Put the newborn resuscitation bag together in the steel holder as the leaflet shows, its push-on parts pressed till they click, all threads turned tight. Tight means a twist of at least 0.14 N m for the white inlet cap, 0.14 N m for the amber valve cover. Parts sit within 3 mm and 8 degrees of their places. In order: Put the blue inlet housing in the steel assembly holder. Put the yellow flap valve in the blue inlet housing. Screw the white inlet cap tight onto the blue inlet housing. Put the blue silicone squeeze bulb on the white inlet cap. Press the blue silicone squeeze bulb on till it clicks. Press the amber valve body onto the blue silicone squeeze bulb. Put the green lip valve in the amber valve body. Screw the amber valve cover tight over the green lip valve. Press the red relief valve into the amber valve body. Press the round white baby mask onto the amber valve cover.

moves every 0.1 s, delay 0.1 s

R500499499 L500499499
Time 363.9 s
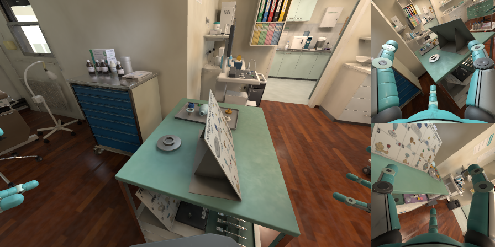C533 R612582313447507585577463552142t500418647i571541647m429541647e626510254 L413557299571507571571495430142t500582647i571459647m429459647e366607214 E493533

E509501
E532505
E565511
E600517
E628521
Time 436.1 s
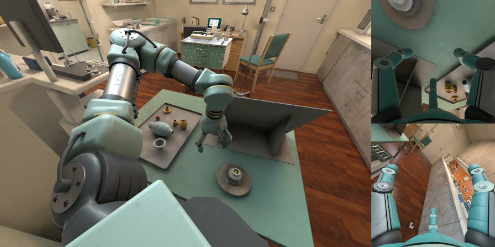C542 R627579179543507590585463463142t500418647i571541647m429541647e585507135 L519608347504600507425507435092t500554646i546473647m453473647e456529365 E550542

L443490547505488497500
L441492545505488497500e429537481
L439493541505488497500
L436494539505487496500
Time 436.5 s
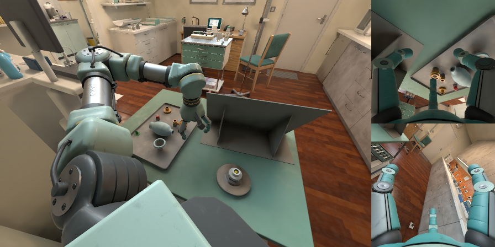C542 R627579179543507590585463463142t500418647i571541647m429541647e585507135 L502605363507599512434514426092t500554646i546473647m453473647e431540361 E550542

L436495535505487496500
L444497528504489497500
L455498520503491498500
L465499514502493498500
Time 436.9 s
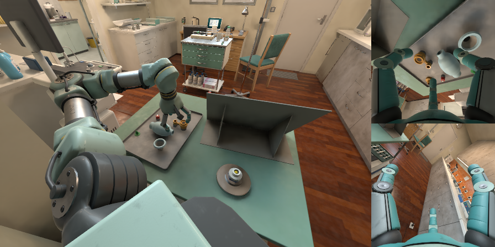C542 R627579179543507590585463463142t500418647i571541647m429541647e585507135 L484604374509598517445520419092t500554646i546473647m453473647e411555352 E550542

L472498511502495498500
L474499510502495498500e481510483
L473499510502495499500e481501483
L469499511502494498500e479494480
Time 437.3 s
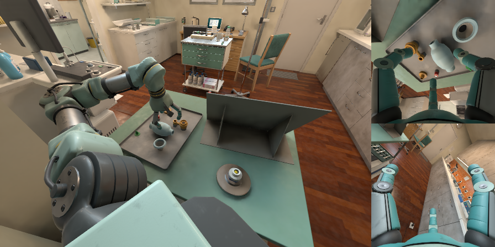C542 R627579179543507590585463463142t500418647i571541647m429541647e585507135 L474604378511597520451523416092t500554646i546473647m453473647e404562345 E550542

L467498512502494498500e476491477
L474498509502496498500e481491481
L484498505
hold
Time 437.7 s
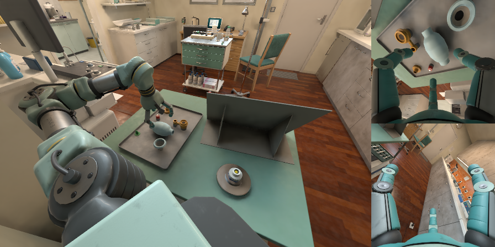C542 R627579179543507590585463463142t500418647i571541647m429541647e585507135 L465604382512597522456525414092t500554646i546473647m453473647e397560339 E550542

hold
hold
hold
hold
hold
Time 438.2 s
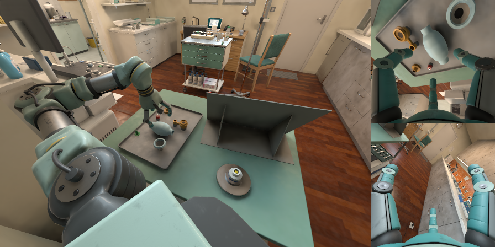C542 R627579179543507590585463463142t500418647i571541647m429541647e585507135 L465604382512597523456525414092t500554646i546473647m453473647e396559338 E550542

hold
L500499498
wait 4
L499499500
hold
hold
hold
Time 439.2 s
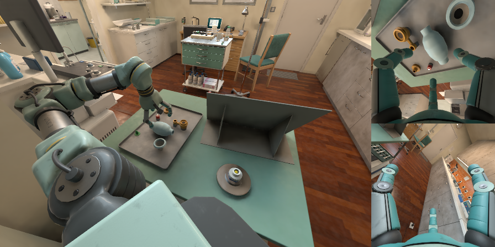C542 R627579179543507590585463463142t500418647i571541647m429541647e585507135 L465604382512597523456525414092t500554646i546473647m453473647e396559338 E550542

L501510501
L502521503501499500500
L503531504
L503532505
L502530505500499500500
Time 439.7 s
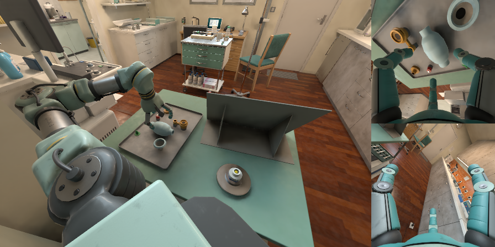C542 R627579179543507590585463463142t500418647i571541647m429541647e585507135 L465609383511597523457526414092t500554646i546473647m453473647e396559338 E550542

L502526505
L502524505
L502522505
L502521505e504504504
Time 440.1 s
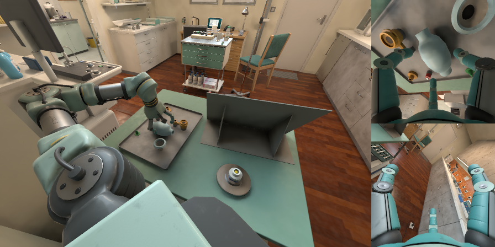C542 R627579179543507590585463463142t500418647i571541647m429541647e585507135 L466619385511597523458526413092t500554646i546473647m453473647e397559339 E550542

L501520504
L501514503
hold
hold
